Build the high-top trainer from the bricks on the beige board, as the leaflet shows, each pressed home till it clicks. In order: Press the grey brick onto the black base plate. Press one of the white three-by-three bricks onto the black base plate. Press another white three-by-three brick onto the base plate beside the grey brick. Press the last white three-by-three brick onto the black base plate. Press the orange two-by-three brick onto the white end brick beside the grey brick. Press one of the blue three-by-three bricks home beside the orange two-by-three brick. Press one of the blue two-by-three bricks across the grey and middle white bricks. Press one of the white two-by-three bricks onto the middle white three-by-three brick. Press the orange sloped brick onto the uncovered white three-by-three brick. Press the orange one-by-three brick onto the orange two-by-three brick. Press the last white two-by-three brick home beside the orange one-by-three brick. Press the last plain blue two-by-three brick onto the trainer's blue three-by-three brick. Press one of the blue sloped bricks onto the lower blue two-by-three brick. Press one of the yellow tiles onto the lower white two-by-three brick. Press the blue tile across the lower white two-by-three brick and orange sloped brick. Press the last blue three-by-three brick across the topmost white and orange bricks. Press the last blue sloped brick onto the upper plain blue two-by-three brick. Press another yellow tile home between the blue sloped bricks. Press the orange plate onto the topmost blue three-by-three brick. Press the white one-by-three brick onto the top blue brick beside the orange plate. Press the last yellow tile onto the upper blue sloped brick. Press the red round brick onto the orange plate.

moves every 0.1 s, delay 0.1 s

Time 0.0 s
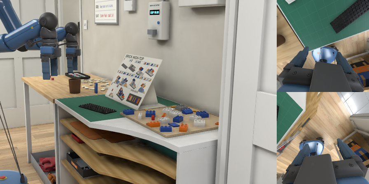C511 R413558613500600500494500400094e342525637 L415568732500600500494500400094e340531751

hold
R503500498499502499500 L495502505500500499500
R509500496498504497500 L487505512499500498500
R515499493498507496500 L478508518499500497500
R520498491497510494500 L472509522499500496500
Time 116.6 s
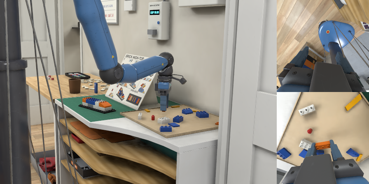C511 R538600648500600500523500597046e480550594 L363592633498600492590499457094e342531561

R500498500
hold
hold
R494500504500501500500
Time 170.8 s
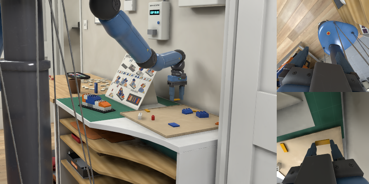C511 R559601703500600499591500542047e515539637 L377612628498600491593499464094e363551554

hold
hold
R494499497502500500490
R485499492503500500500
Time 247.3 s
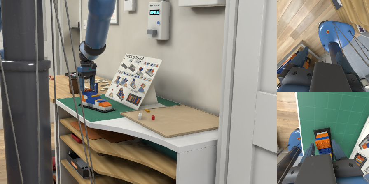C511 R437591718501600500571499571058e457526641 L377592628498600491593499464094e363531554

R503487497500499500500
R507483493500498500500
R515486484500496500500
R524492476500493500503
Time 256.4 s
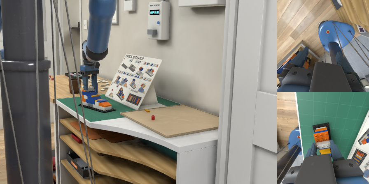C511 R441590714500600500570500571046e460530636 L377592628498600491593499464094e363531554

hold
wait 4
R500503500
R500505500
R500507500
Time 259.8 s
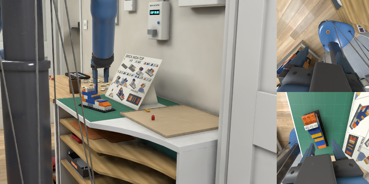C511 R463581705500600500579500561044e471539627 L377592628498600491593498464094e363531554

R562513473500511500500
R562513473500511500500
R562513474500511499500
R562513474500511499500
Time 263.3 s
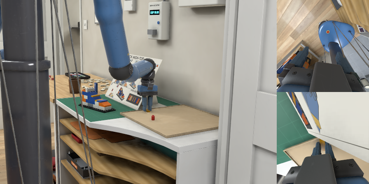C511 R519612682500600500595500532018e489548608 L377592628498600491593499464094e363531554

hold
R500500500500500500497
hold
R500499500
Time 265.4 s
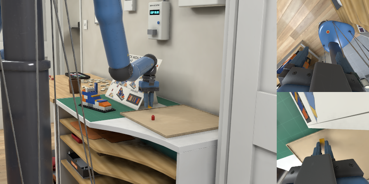C511 R521607679500600500595500531015e489549606 L377592628498600491593499464094e363531554

R501504499
hold
hold
hold
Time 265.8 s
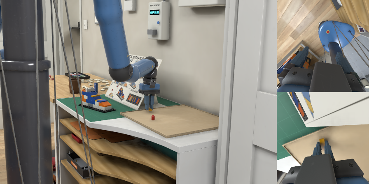C511 R521609679500600500595500531015e489549606 L377592628498600491593499464094e363531554

hold
R500501500
R500502500
R500504501
R500505501
R499505500
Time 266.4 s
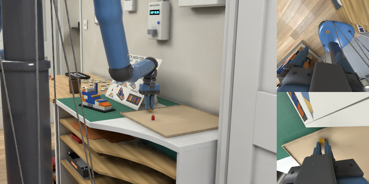C511 R521610679500600500595500531015e489549606 L377592628498600491593499464094e363531554

R499503500
R500502500
R500500500500500500513
hold
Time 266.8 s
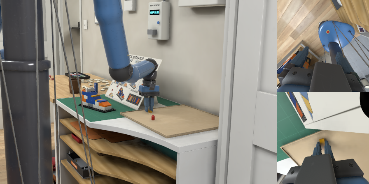C511 R521611679500600500595500531015e489549606 L377592628498600491593499464094e363531554

hold
hold
hold
hold
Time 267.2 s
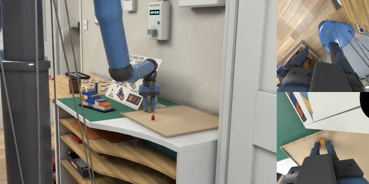C511 R521611679500600500595500531028e489549606 L377592628498600491593499464094e363531554

hold
R500496500
R500491500
R500485500
R500483499
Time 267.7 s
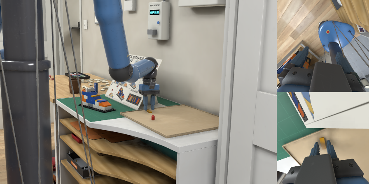C511 R521609679500600500595500531028e489549606 L377592628498600491593499464094e363531554

R500485499
R500489500
R500494501
hold
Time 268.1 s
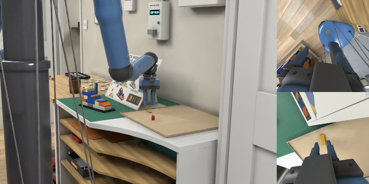C511 R521603679500600500595500531028e489549606 L377592628498600491593499464094e363531554

R500499500
hold
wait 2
R501500500500495500500
R501500500500489500500
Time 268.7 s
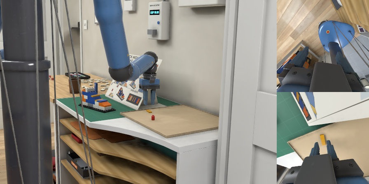C511 R521602679500600500595500532028e489549606 L377592628498600491593499464094e363531554

R501501500500481500500
R501501500500473500500
R501501500500466500500
R501501500500461500531
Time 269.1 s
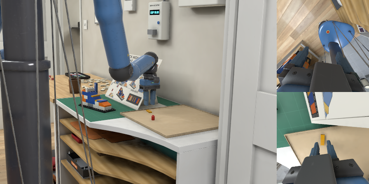C511 R522603679500600500579500561028e489549606 L377592628498600491593499464094e363531554

R502501500500459500500
R502501501500459500500
R502501501500459500500
R502501500500460500500
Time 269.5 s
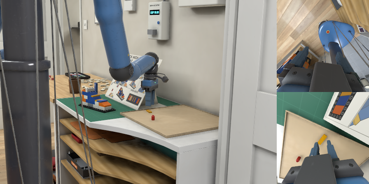C511 R522603679500600500529500596043e489549607 L377592628498600491593499464094e363531554

R501501500501464500500
R501500500501469500500
R501500500500477500500
R501500500500486500500
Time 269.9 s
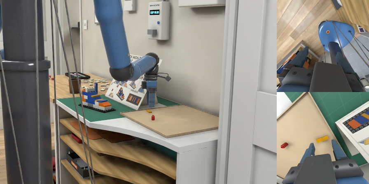C511 R523604679500600500478500598059e490549607 L377592628498600491593499464094e363531554

R500500500500494500500
hold
hold
hold
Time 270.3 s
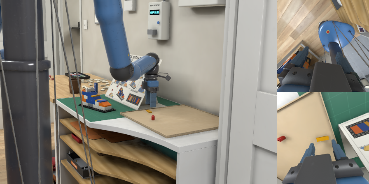C511 R523604679500600500470500595059e490549607 L377592628498600491593499464094e363531554

hold
R500503500500499500500
R500508500
R499513499
R499516499
R500514500
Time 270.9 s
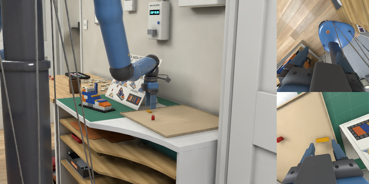C511 R523608679500600500469500595059e489549606 L377592628498600491593499464094e363531554

R500509500
hold
hold
R500499500500500499497
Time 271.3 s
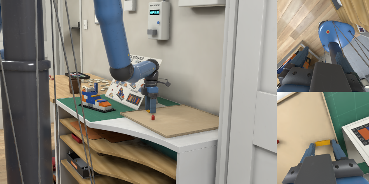C511 R523612679500600500469500595059e489549606 L377592628498600491593499464094e363531554

R500500500500500500496
R500500501500500500500
hold
hold
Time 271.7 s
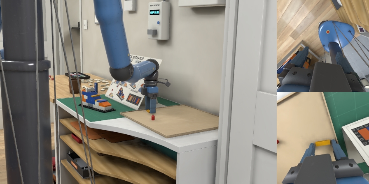C511 R523612679500600500469500595059e489549607 L377592628498600491593499464094e363531554

hold
hold
R500500499500500500497
hold
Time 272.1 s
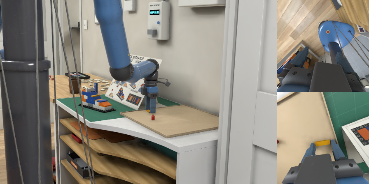C511 R523612679500600500469500595051e489549607 L377592628498600491593499464094e363531554

R500500500500500500497
hold
R500499500500500500497
hold
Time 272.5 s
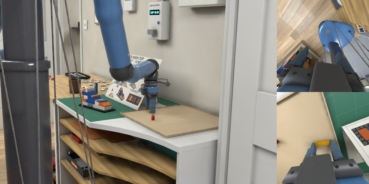C511 R523612679500600500469500595047e489549607 L377592628498600491593499464094e363531554

hold
hold
R500497500
R500494500500500500496
R500488500500500500509
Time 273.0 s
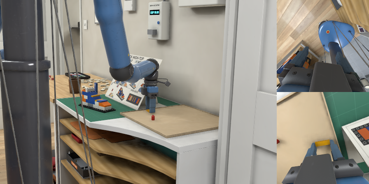C511 R523611679500600500469500595047e489549606 L377592628498600491593499464094e363531554

R500484500
R500482500
R500482500
R500486500
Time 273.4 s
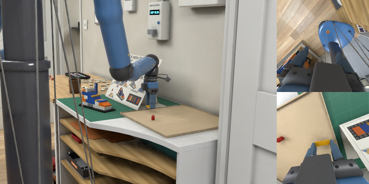C511 R523605679500600500469500595047e489549606 L377592628498600491593499464094e363531554

R500492500
R500496500
hold
hold
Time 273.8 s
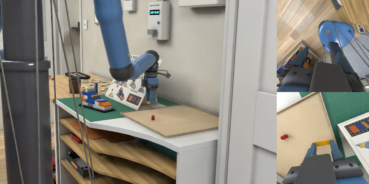C511 R523600679500600500469500595047e489549607 L377592628498600491593499464094e363531554

hold
R493499502500503500490
R484497504500506500500
R471493506500512500500
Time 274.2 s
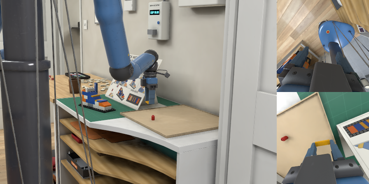C511 R521600680500600500472500596047e489549607 L377592628498600491593499464094e363531554

R460490510500517501500
R449489513500521501500
R442487515500524501500
R441487517500525500500
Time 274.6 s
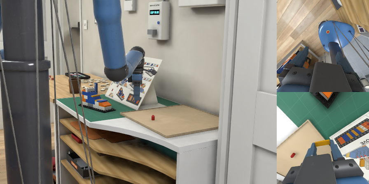C511 R502596684500600500499500600047e484549607 L377592628498600491593499464094e363531554

R442487520500524501500
R443487523500524501500
R444487526500523501500
R444487529500523501500
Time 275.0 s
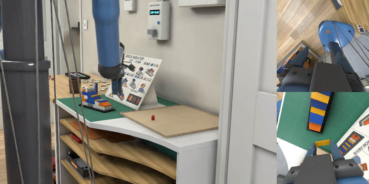C511 R473590694500600500539500592047e475546616 L377592628498600491593499464094e363531554

R446488530500522501500
R451492528500520500500
R458496524500517500500
R470502517500513501500
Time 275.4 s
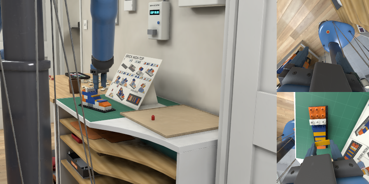C511 R451586706500600499565500576047e466538628 L377592628498600491593499464094e363531554

R481507511501508501500
R492509505501504500500
R498507502
R500504500
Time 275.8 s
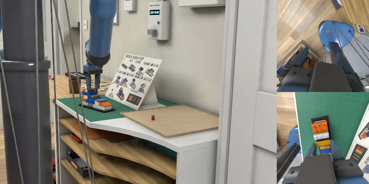C511 R446589709500600500571500571047e463536631 L377592628498600491593499464094e363531554

hold
hold
R501500500
hold
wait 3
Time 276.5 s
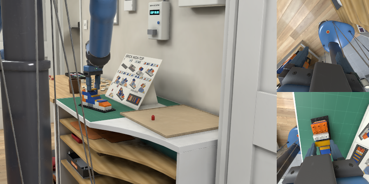C511 R446590709500600500570500571047e463536631 L377592628498600491593499464094e363531554

hold
R498502502
R496504504
R497504504
R499503502
R499503500
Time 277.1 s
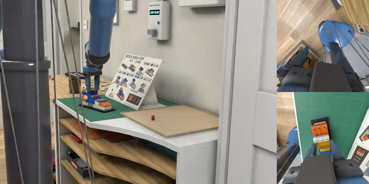C511 R445591710500600500570500571047e463535632 L377592628498600491593499464094e363531554

R500503500
R500502500
hold
hold
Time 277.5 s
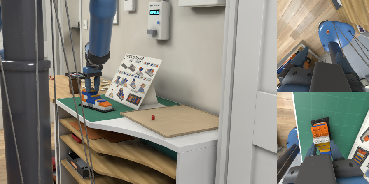C511 R445592710500600500570500571047e463535632 L377592628498600491593499464094e363531554

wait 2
R500503500499500500500
R500505500
R500507500
R500508500
